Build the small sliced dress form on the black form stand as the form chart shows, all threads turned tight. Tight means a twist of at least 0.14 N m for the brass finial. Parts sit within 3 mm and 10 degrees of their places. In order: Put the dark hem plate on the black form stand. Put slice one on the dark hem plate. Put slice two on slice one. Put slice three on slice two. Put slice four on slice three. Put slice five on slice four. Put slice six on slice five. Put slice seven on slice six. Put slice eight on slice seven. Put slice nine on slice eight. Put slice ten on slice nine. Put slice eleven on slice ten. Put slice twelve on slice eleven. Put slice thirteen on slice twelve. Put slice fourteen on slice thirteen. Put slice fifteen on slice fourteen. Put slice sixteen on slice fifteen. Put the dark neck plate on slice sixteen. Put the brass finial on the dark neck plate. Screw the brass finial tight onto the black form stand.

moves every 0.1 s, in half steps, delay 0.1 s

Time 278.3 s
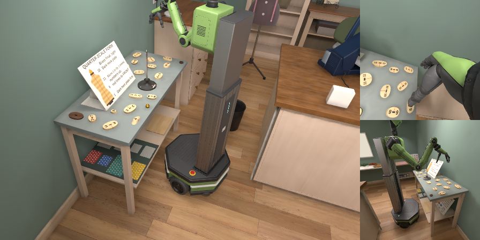C539 R469674734500600501420500559096t515488623i521606624m504606625r487607622e524684698

hold
Rm500498500
Ri498500500m500481499r500489501
Ri496500500m500456485r500458494
Ri495500500m502445462r502437467
Rm502460456r503450448
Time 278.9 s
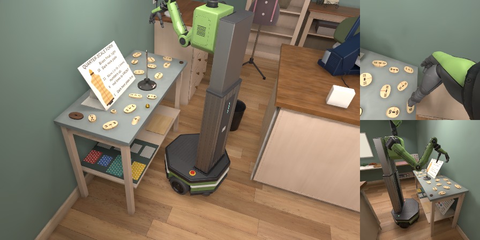C539 R469674734500600501420500559080t515488623i517606624m504561609r488562613e524684698

Ri498500500r502479458
Rr501496480
Rm500499494r500499493
Rt500501500i500499500m500500495r500500495
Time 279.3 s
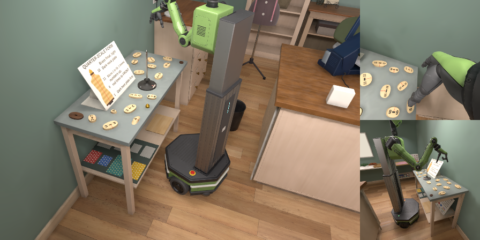C539 R469674734500600501420500559072t515488623i515605624m506543578r490539570e524684698

R494508498497504503500t500509501i500491501r500501496
R488520493492510505500
R481534488484516507500t500508501i500492501
R476544484477522508500t500503501
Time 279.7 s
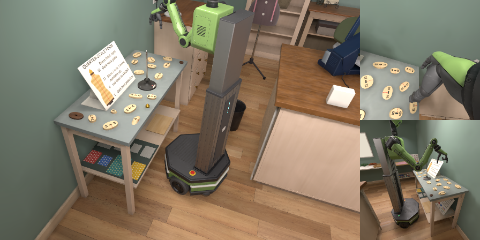C539 R467677733497600495423501564058t515497624i516596625m506543574r490540566e525686696

R473550481475526510500t500508501i500491501m500500499r500500499
R476552480475526510500t500501500i500499500m501500500r500500499
R478552479475526510500t500506500i500494500m500500499
R479554477476528508500t500499499i500503499m500500501r500500501
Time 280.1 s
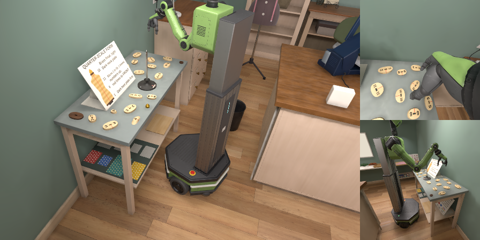C539 R461688728489597478437510577051t515501625i516591626m506544574r490540565e526689691

R482546480478524507500r500500501
R485536483483518504500
R491520490490512503500
hold
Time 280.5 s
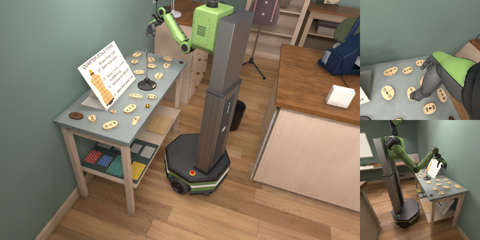C539 R458695725482593468447518583052t515501624i516593625m506544575r490540566e528692687

hold
R500500500
R500504500
R500516500e501516498
R500524500e500526500
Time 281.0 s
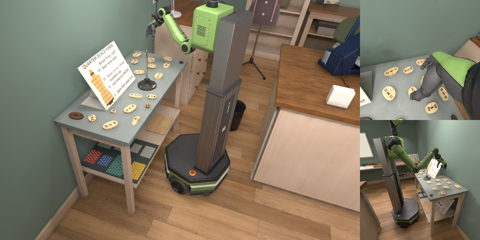C539 R458696725481593468448518583053t515501624i516593625m506544575r490540566e528693687

R500522500500500500500e498526499
hold
hold
hold
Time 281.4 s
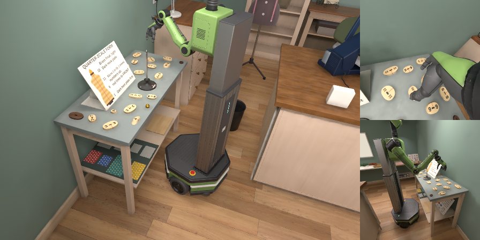C539 R458700725481593468448518583053t515501624i516593625m506544575r490540566e528696687

hold
R500502500
hold
B500500504
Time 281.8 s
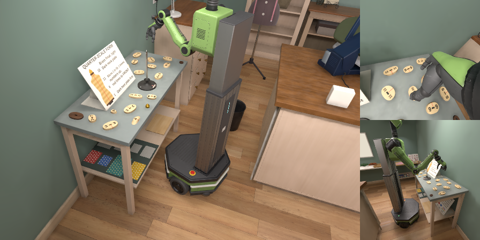C539 R458700725481593468447518583053t515501624i516593625m506544575r490540566e528696687

B500500509
B500500516
B500500522
R498500499 B500500528
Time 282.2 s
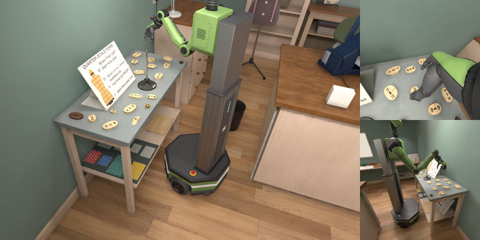C539 R454700720483593468444518581053t515501624i516593625m506544575r490540566e525696685

B500500533
B500500539
B500500544
R499500497 B500500549
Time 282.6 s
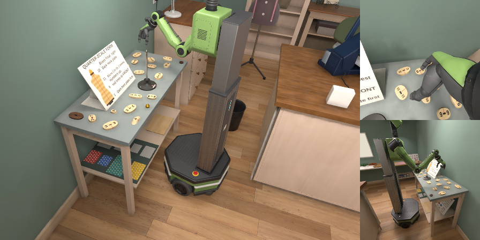C539 R443700708486593466436518575053t515501624i516593625m506544575r490540566e518696681

B500500554
B500500559
B500500564
B500500567
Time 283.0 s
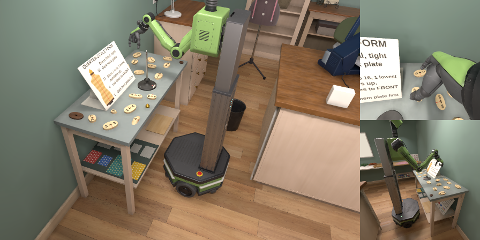C539 R430700687492593464424518563053t515501624i516593625m506544575r490540566e508696673

B500500571
B500500575
B500500578
B500500581
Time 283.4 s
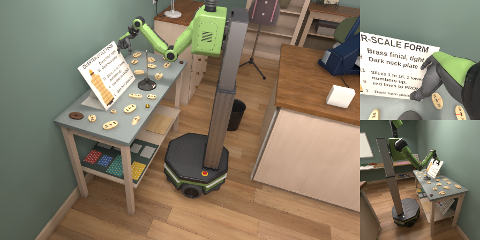C539 R418700657500593463413518545053t515501624i516593625m506544575r490540566e497696660

B500500584
B500500586
B500500587
R501500498500498500500 B500500589
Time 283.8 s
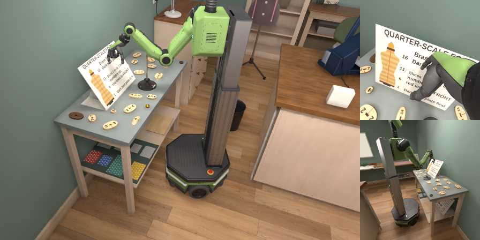C539 R412700621509593464404518523053t515501624i516593625m506544575r490540566e489696643

B500500590
B500500591
R501498498 B500500591
B500500591
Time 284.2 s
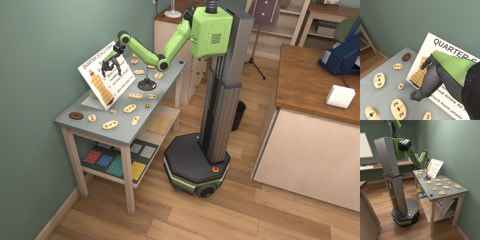C539 R416700582518593468402518497053t515501624i516593625m506544575r490540566e485696623

B500500590
R500500500 B500500589
B500500587
B500500586
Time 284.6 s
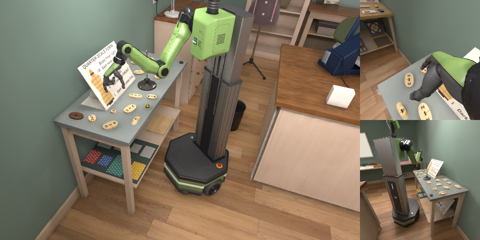C539 R430700547526593474406518472053t515501624i516593625m506544575r490540566e486696603

B500500583
B500500581
B500500577
B500500574
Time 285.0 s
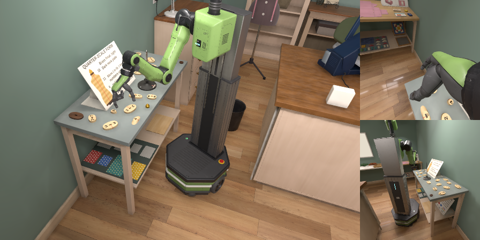C539 R450700518531593480415518451053t515501624i516593625m506544575r490540566e491696586

B500500570
B500500566
R499500502 B500500562
B500500557
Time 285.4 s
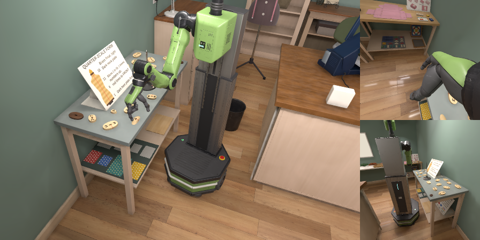C539 R471700498534593487426518435053t515501624i516593625m506544575r490540566e498696573

B500500552
B500500547
B500500542
B500500537
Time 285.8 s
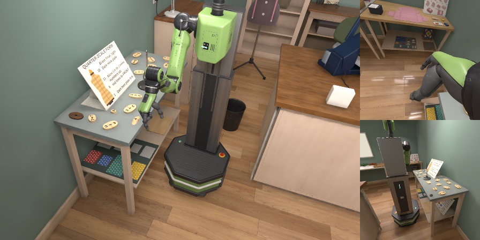C539 R488700487536593492436518426053t515501624i516593625m506544575r490540566e505696565

R500500500500502500500 B500500531
B500500525
R499500502 B500500519
B500500513
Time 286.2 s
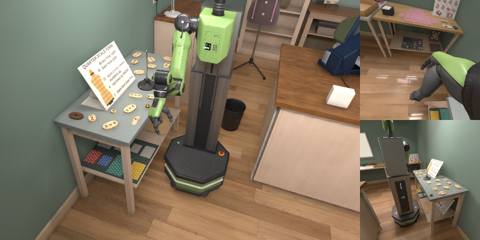C539 R499700482536593494441518421053t515501624i516593625m506544575r490540566e509696561

B500500507
B503500502
B512500499
R499500497 B525500499
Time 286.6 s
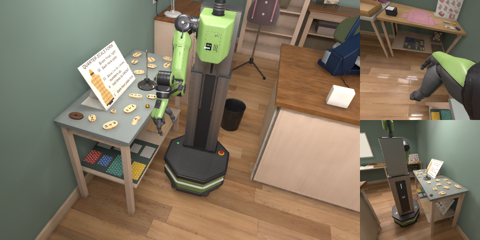C539 R500699480536593494442518420053t515501624i516593625m506544575r490540566e509696558

R498502495500500500500 B538500499
B549500500
B558500500
B564500500
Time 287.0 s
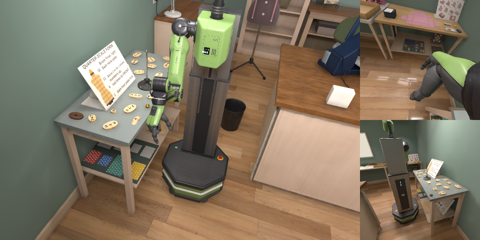C539 R495699461536593494442517421053t515501624i516593625m506544575r490540566e504696540

B566500499
B566500499
B562500500
B556500500
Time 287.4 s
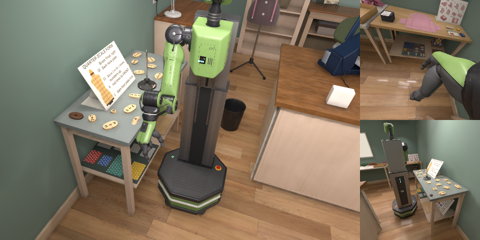C539 R487700435536593494442518421053t515501624i516593625m506544575r490540566e497696514

B547500500
B536500500
B523500500
B510500500
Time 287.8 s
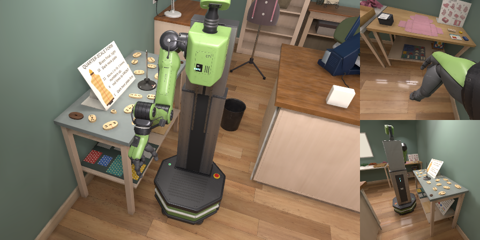C539 R483700419536593495442518421053t515501624i516593625m506544575r490540566e493696499

hold
hold
hold
hold
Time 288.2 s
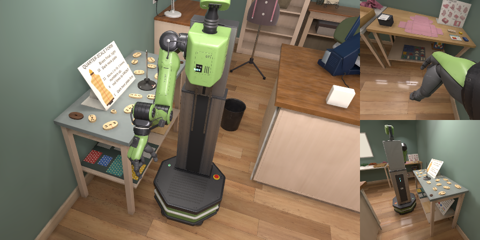C539 R483699420536593494442518421053t515501624i516593625m506544575r490540566e493696498

hold
hold
hold
B500500499
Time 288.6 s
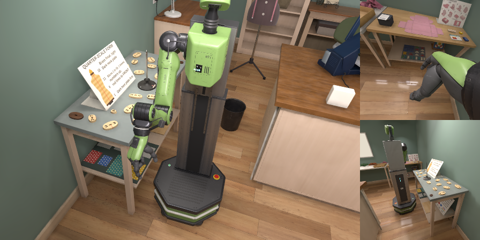C539 R483700420536593494442518421053t515501624i516593625m506544575r490540566e493696498

B500500489
B500500472
B500500454
R497498503 B500500446
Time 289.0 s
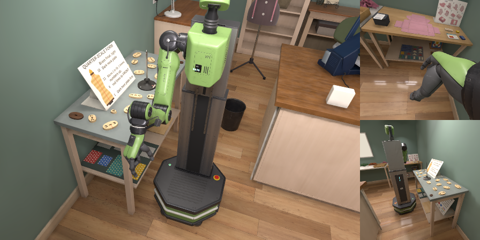C539 R474700424536593492436518425053t515501624i516593625m506544575r490540566e489696502

B500500450
R500500500 B500500465
B500500485
R503500497
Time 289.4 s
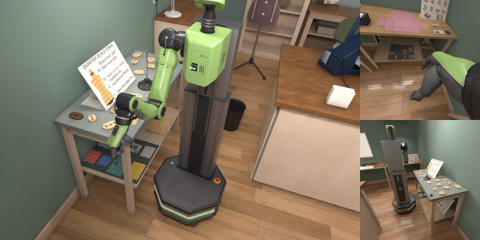C539 R460700433535593488429518432053t515501624i516593625m506544575r490540566e484696509

hold
hold
hold
hold
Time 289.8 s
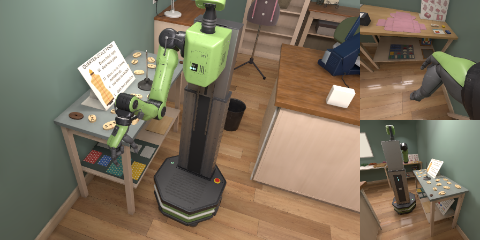C539 R461699432535593488429518432053t515501624i516593625m506544575r490540566e484696508

hold
R490512505503508497500
R476524512507518494500
R462538520510526491500
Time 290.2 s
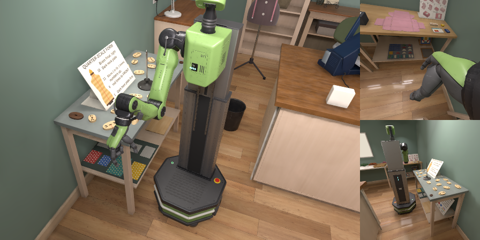C539 R459702433536593488426521436053t515501624i516593625m506544575r490540566e483696509

R454542525512532492500
R448546529512536492500
R447546531512536492500
R448544534511536494500
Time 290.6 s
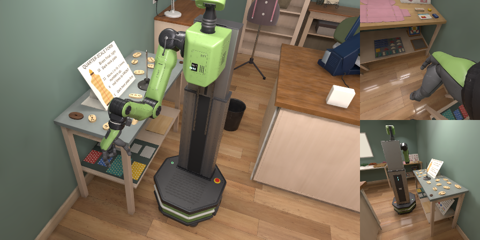C539 R449711438539591487414530458053t515501624i516593625m506544575r490540566e476698514

R448542535511536494500
R445540537510538495500
R444540538510538497500
R444538540510538497500
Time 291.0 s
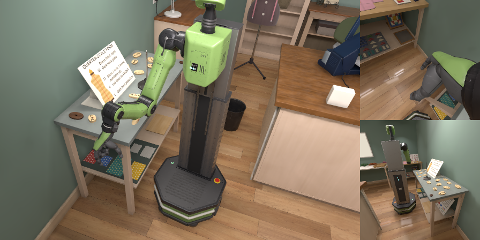C539 R438719446538591483408536484053t515501624i516593625m506544575r490540566e470699519

R445536543509536499500
R441534546509536499500
R443532548508538501500
R444530549508538501500
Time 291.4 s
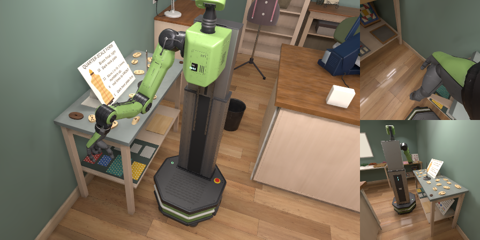C539 R426727454534592479408537511053t515501624i516593625m506544575r490540566e464699525

R444530551508538501500
R443528553507538503500
R444526556507538505500
R446524556507536505500
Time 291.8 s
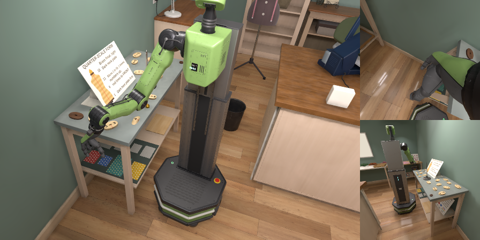C539 R415733465526593475414534538053t515501624i516593625m506544575r490540566e458698531

R445522558509536505500
R446520561508538507500
R446518563507538509500
R448516563507536509500
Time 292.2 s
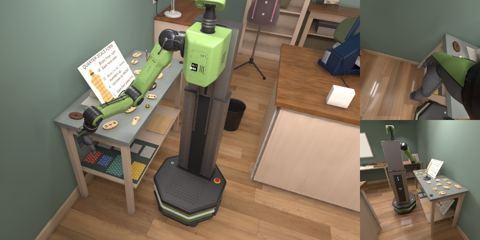C539 R403737476515595474426528561053t515501624i516593625m506544575r490540566e453697536

R449514566507536509500
R450514568506538511500
R450510568506538513500
R452508569506536513500
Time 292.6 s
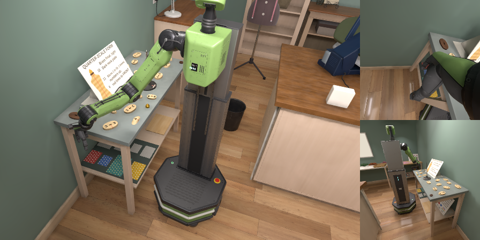C539 R392740490501597476443520580053t515501624i516593625m506544575r490540566e448695542

R454506570506534513500
R457504573506534513500
R456502575508536514500
R460502577507536516500
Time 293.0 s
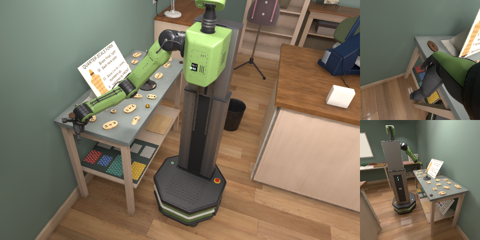C539 R382741505487597482463512592053t515501624i516593625m506544575r490540566e444692548

R462502575507536516500
R466502577507534516500
R467500579509534516500
R473502582509534516500
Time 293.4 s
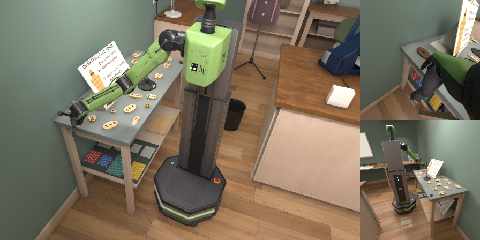C539 R374742521473596492487505599053t515501624i516593625m506544575r490540566e441690553

R474500582508534518500
R478500584510532519500
R482500585511532517500
R487504587511532517500
